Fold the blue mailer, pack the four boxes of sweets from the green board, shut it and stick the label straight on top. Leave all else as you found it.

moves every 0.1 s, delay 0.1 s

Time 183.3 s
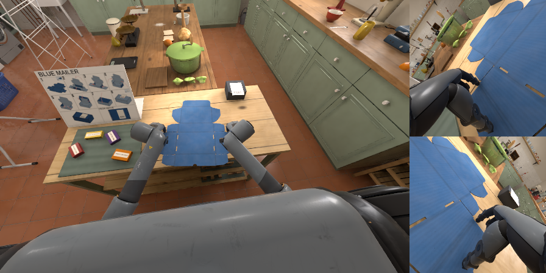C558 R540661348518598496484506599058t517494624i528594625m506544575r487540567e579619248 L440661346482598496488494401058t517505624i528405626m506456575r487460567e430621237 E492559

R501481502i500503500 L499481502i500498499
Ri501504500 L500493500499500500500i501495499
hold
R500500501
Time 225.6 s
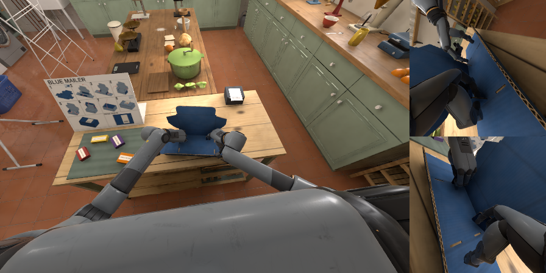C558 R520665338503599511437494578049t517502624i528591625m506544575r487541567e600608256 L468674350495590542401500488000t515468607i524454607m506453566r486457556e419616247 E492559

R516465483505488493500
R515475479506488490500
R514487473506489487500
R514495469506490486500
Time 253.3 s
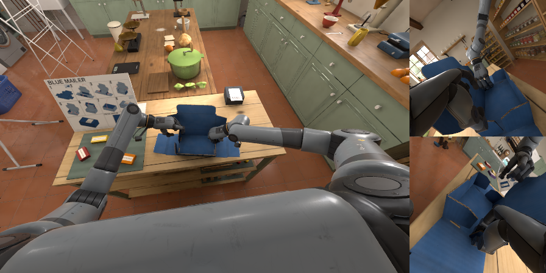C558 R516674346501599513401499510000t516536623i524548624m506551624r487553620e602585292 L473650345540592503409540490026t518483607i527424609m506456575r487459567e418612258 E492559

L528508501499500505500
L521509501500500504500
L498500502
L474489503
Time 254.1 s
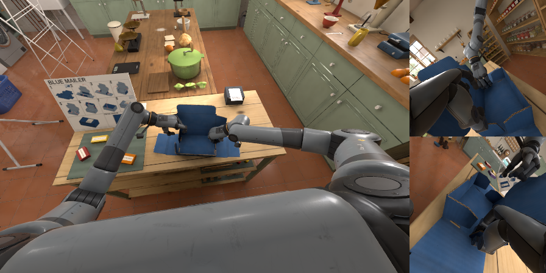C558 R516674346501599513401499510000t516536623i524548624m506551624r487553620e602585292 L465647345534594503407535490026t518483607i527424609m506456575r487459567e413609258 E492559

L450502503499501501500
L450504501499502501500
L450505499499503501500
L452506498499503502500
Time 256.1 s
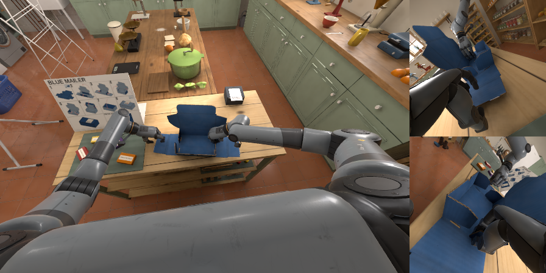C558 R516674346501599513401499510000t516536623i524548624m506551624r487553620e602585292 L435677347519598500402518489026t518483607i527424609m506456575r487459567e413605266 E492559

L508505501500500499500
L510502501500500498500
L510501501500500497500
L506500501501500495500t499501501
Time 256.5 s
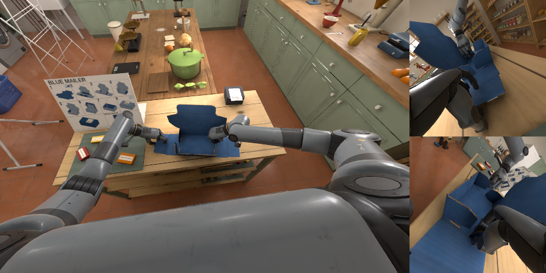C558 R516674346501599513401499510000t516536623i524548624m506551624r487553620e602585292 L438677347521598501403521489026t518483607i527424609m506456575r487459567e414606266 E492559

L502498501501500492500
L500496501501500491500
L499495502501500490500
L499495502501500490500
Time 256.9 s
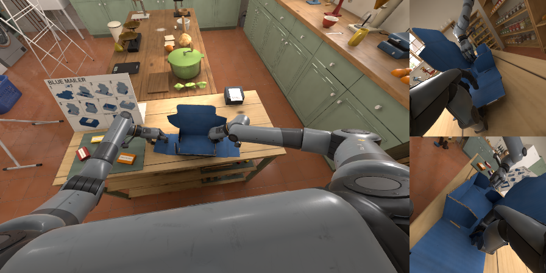C558 R516674346501599513401499510000t516536623i524548624m506551624r487553620e602585292 L439676346531595503405531490027t517484608i527424609m506456575r487459567e414606267 E492559

L499495501501500491500
L499495502501500491500
L499495502500500491500
L500495502500500493500
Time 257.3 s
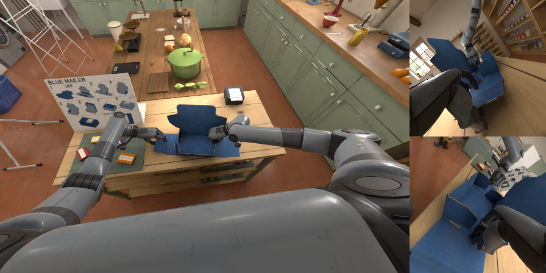C558 R516674346501599513401499510000t516536623i524548624m506551624r487553620e602585292 L439673346545589504412546490027t517484608i527424609m506456575r487459567e415604270 E492559

L501495501500500496500t501499499
L501496501500500498500
L501496501500500498500
L503493502
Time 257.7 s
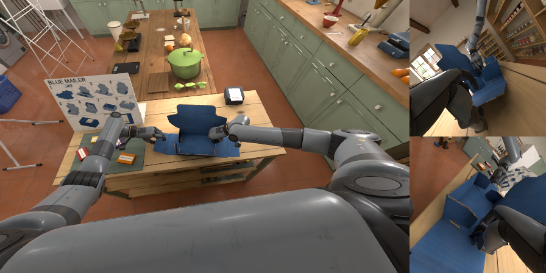C558 R516674346501599513401499510000t516536623i524548624m506551624r487553620e602585292 L440670346550587505414550491026t517483607i527424609m506456575r487459567e415604269 E492559

L505490502
L509488501
L513486501499500501500
L519483501499500503500e494506484
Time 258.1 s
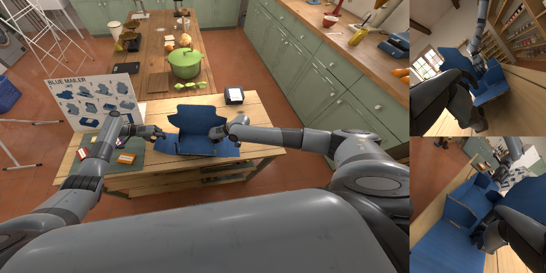C558 R516674346501599513401499510000t516536623i524548624m506551624r487553620e602585292 L442665346550587505414550490026t518483607i527424609m506456575r487459567e414606265 E492559

L522481501499500504500e494506484
L515488501500500503500t499500500e498504490
L506497501500500501500
hold
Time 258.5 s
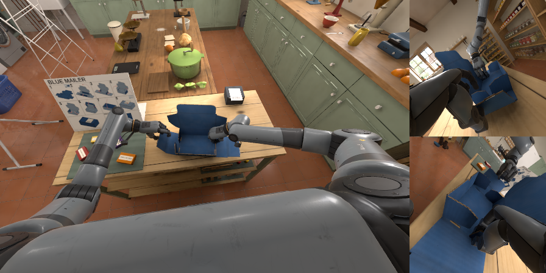C558 R516674346501599513401499510000t516536623i524548624m506551624r487553620e602585292 L449659346545589504411545490026t517483607i527424609m506456575r487459567e412608260 E492559

hold
L514491502
L527481501
L535480499
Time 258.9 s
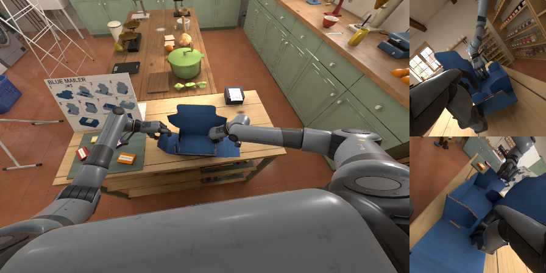C558 R516674346501599513401500510000t516536623i524548624m506551624r487553620e603585292 L455655345545589504411545490026t517483607i527424609m506456575r487459567e413609259 E492559

L537484499t501500501
L536491500499500502500
L536497501499500504500
L535501501499500505500
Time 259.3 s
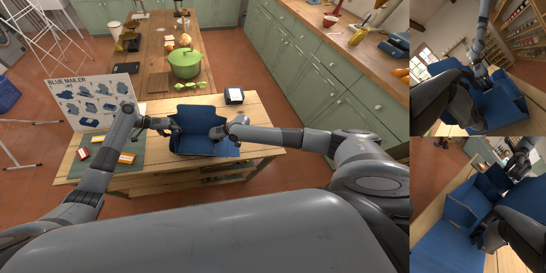C558 R516674346501599513401499510000t516536623i524548624m506551624r487553620e602585292 L468650344543590504410543490027t517484608i527424609m506456575r487459567e416611257 E492559

L533504501499500506500
L530508500499500506500
L522509501500500504500t500500499
L499500502500500502500
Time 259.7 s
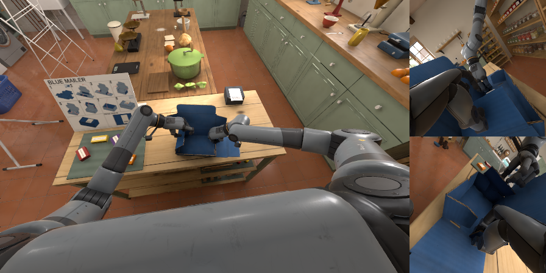C558 R516674346501599513401499510000t516536623i524548624m506551624r487553620e602585292 L482652344535594503407535490027t518484608i527424609m506456575r487459567e420612259 E492559

L475490503
L462487504
L458489504
L455494504
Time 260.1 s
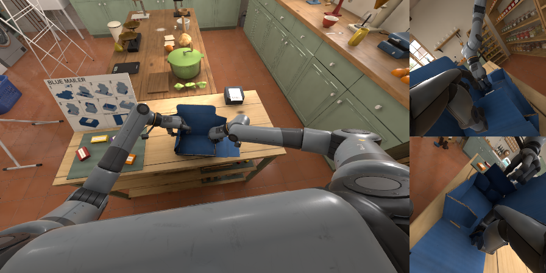C558 R516674346501599513401499510000t516536623i524548624m506551624r487553620e602585292 L470648344534594503407534490027t517484607i527424609m506456575r487459567e414610258 E492559

L452499504
L451502503
L450503502500501501500
L450505499499503502500
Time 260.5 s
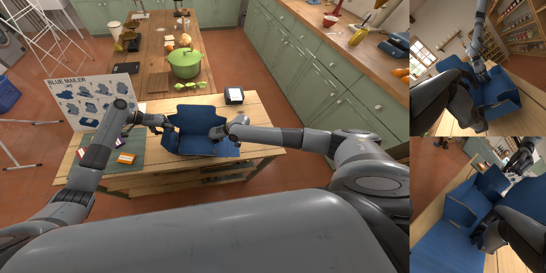C558 R516674346501599513401499510000t516536623i524548624m506551624r487553620e602585292 L447647345534594503406534490027t517484607i527424609m506456575r487459567e407606258 E492559

L451506497499504502500
L451507497499504502500
L454507497500503502500
L472505499500502501500
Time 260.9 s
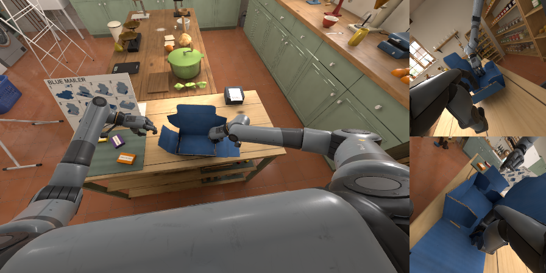C558 R516674346501599513401499510000t516536623i524548624m506551624r487553620e602585292 L428649343532595501405532495027t517484607i527424609m506456575r487459567e402600260 E492559

hold
hold
hold
hold
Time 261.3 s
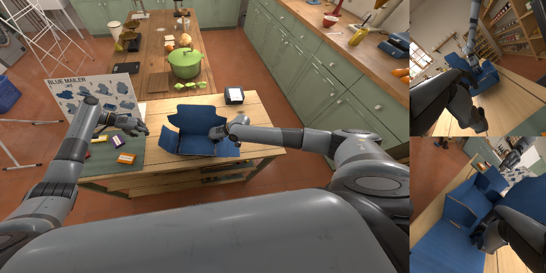C558 R516674346501599513401499510000t516536623i524548624m506551624r487553620e602585292 L423650343531595501405531496027t517484607i527424609m506456575r487459567e401600261 E492559

Lt500501503i500497505m500500504r500501501
Lt499508512i501487513m500498520r500501513
Lt499519515i502477514m500471543r500491537
Lt500524510i502476507m500445542r497455551
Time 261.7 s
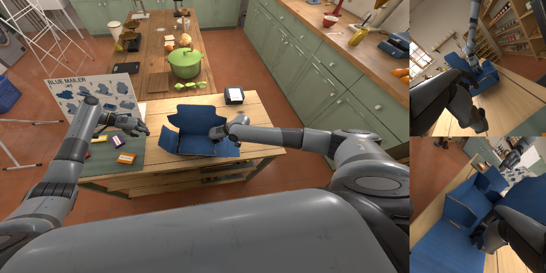C558 R516674346501599513401499510000t516536623i524548624m506551624r487553620e602585292 L423650343531595501405531496037t517489616i527414620m506456590r487461576e402600261 E492559

Lt501520503m500448525r495440538
Lm500468506r496451514
Lm500484500r498474500
Lm500492499r499488498
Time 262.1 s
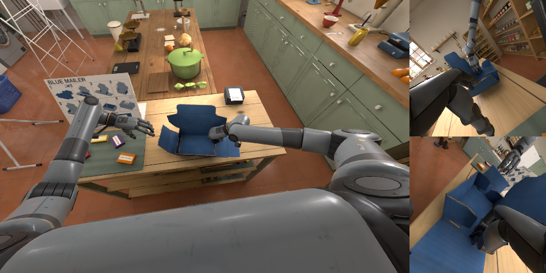C558 R516674346501599513401499510000t516536623i524548624m506551624r487553620e602585292 L423650343531595500405531496096t517512622i529394624m506399626r483402623e402600261 E492559

Lt500501500
hold
L501505501500500503500t500489502i499509501m500505500r500505500
L502512500500499507500t500487502i499515501m500511500r501511500
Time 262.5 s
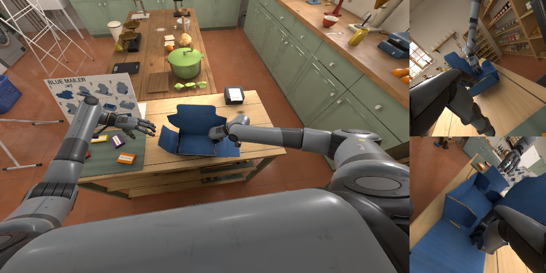C558 R516674346501599513401499510000t516536623i524548624m506551624r487553620e602585292 L423650343530595501405530496096t517511622i529397624m506394625r482395621e402600260 E492559

L506519500500498506500t500486501i499513500m500512500r501511500
L512525501i499511500m500512500r501511500
L520526501500500498500i499512500m500512500r501511500
L528519501500500494500i499506500m500512500r501511500
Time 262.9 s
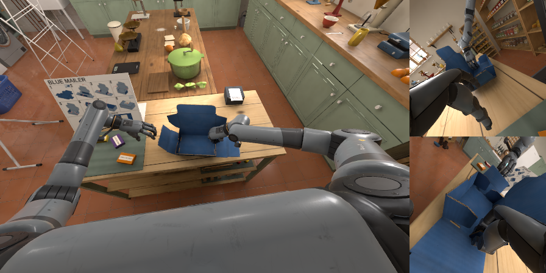C558 R516674346501599513401499510000t516536623i524548624m506551624r487553620e602585292 L427658342525597501403525494069t517496626i527413625m506409625r483409621e404603259 E492559

L533510500500500493500t499498498i500505500m500511500r501511500
L534501500500500494500t499492500i500504500m500505500r500505500
L536495501501500494500t500499500i500501500m500500499r500504500
L535493500500500494500t501489499i499507499m500503499
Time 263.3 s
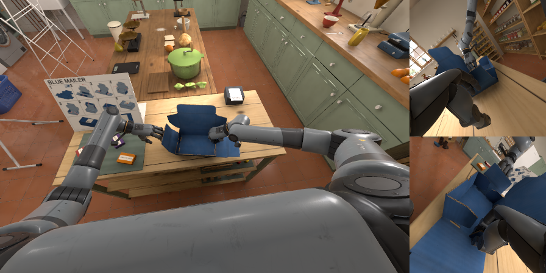C558 R516674346501599513401499510000t516536623i524548624m506551624r487553620e602585292 L443660341535594502407535495055t517492624i526421625m506420624r484420621e409607258 E492559

L534493500500500495500t502475497i499515498m500508499
L532495501500500495500t503460490i498522495m500513497
L528498501t499504501i501494501m500497501
L526501501500500498500m500491502
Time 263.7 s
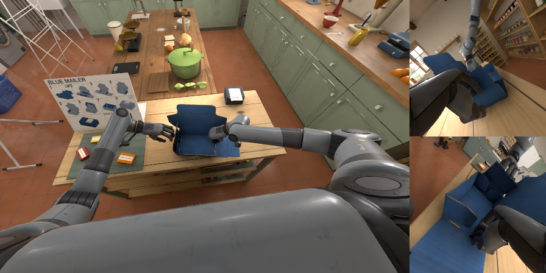C558 R516674346501599513401499510000t516536623i524548624m506551624r487553620e602585292 L455658341541591502409541495011t519462619i525438622m506431622r485421621e413610256 E492559

L523504501500500501500t498521504m500489503
L522507501500500504500i501491501
L519512501499500508500i501490501m500496501
L515516501498500512500i501490501m500499500
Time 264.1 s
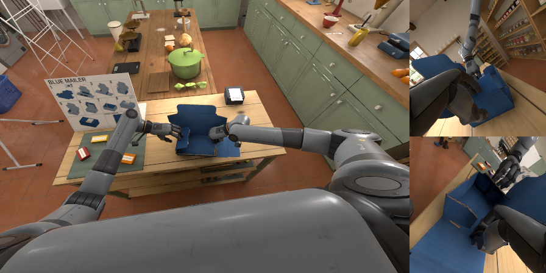C558 R516674346501599513401500510000t516536623i524548624m506551624r487553620e603585292 L465659341538592502408538495045t517484624i526426624m506419625r485421621e416612256 E492559

L511516501499500516500i500495501m500502500
L507515501498500518500i500501500
L502516501498500520500i500503500m500503501
R503511500 L499521500497500521500
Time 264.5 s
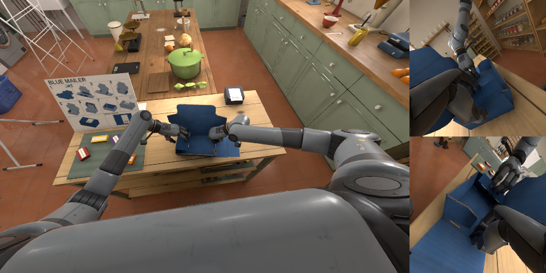C558 R516674347501599513401499510000t516536623i524548624m506551624r487553620e602585293 L469661342518598502402518495048t516485624i527419625m506421622r485422621e416611259 E492559

L497523501496500517500i500502500m500501504
L494525500496500511500i500502500m500500504
Lm500498505
L492526500
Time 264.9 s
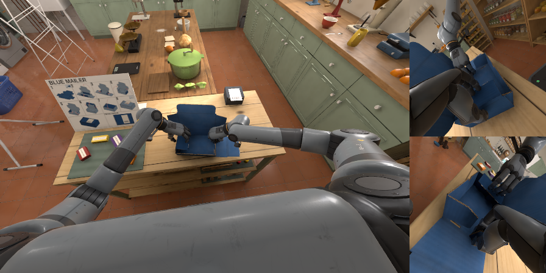C558 R515674347500599514401499510000t516536623i524548624m506551624r487553620e601585293 L469661342505600502400505496046t516485624i526421624m506424622r485422621e416610261 E492559

Li500501501m500496506
L492520500497499505500
L493511500497499503500i500501501m500495507
L494504500497499501500m500495506
L495500500497499500500m500495505
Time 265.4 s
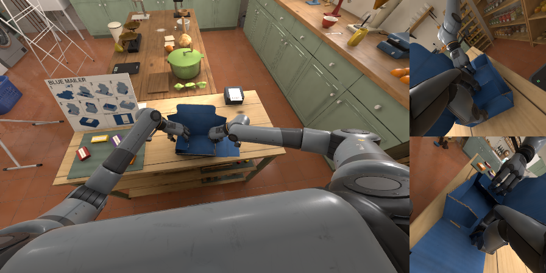C558 R516673346500599513401499510000t516536623i524548624m506551624r487553620e602585292 L469659341507600502400507495046t516485624i526422625m506422626r485422621e415610259 E492559

R503511500 L497497501497499500500
L499494501498500500500i500499500m500497501
L499494502499500500500m500497500
L499497502
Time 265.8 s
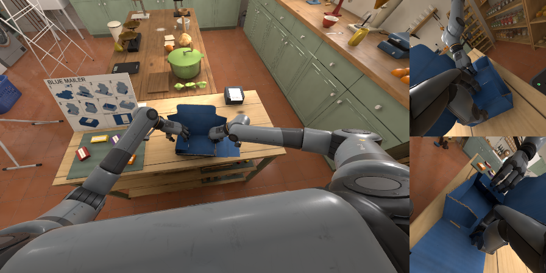C558 R516673346501599513401499510000t516536623i524548624m506551624r487553620e602584292 L468656340508600501401508494049t516485624i526422625m506418629r485422621e414610258 E492559

Lm500499499
Lm500500498
Lm500502498
Lm500503497
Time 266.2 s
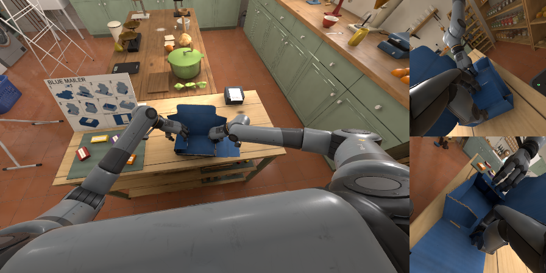C558 R516673346501599513401499510000t516536623i524548624m506551624r487553620e602585292 L468656340508600500401508494049t516485624i526422625m506418627r485422621e414610258 E492559

Lm500504497
hold
hold
L500505502500500499500i500500499m500500501
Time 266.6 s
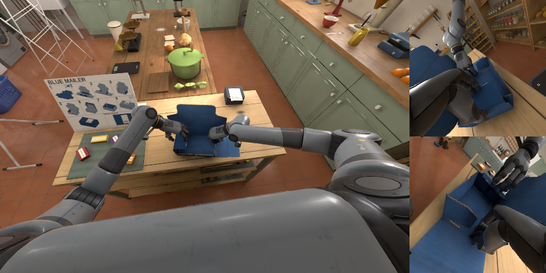C558 R516674346501599513401499510000t516536623i524548624m506551624r487553620e602585292 L468656340508600500401508494047t516485624i526422625m506422624r485422621e414610258 E492559

L499510502
L499513502500500499500
L499515502
L498518502
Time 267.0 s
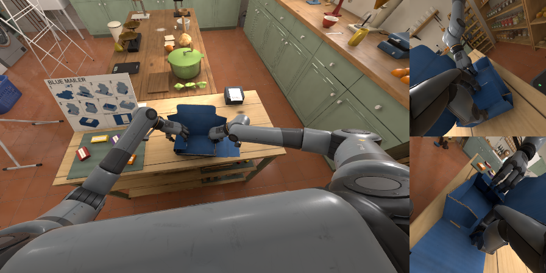C558 R516674346501599513401499510000t516536623i524548624m506551624r487553620e602585292 L468658341511599501401511495048t516485624i526422624m506419624r485422621e415610259 E492559

L497519502499499503500
L496521502498499507500i500500501m500506501
R503511500 L495525502498499511500m500507501
L494527502497499512500m500508501
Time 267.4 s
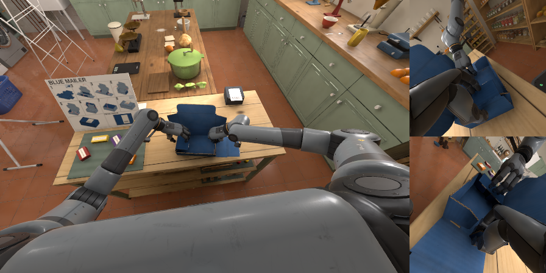C558 R516674347501599514401499510000t516536623i524548624m506551624r487553620e602585294 L469660342509600502401509495049t516485624i526422624m506417624r485422621e416610261 E492559

Lm500508501
Lm500509501
Lm500509501
Li500499502m500510501
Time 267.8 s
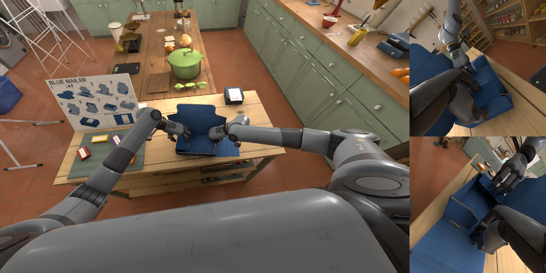C558 R515674348500599514401499510000t516536623i524548624m506551624r487553620e601585294 L469660342506600501400506496048t516485624i526423624m506418624r485422621e415610261 E492559

L492523502498498503500
L492516502498498497500m500510501
L493511502499498492500i500498501m500511500
L495507502500499489500
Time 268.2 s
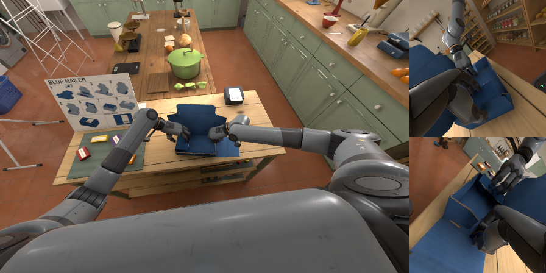C558 R515673346500599513401499510000t516536623i524548624m506551624r487553620e602585292 L469660341517599501402517495048t516485624i526422626m506419625r485422621e415611258 E492559

R503511500 L495504502500499487500i500499499m500512499
L495502501500499486500i500500499
L496501501500499485500
L497501501500499484500m500503499
